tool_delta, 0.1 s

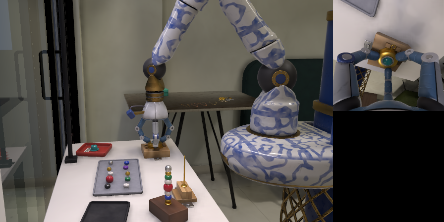R -37 351 1055, 0 100 1, -7 -1 100, 39, tips 0 -30 133, 23 13 132, -24 13 132. Base. Camera 385, 0 22 98, 100 0 0

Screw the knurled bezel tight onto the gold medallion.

R499500502501501555485t500509496i488495493m510493496 B500500500
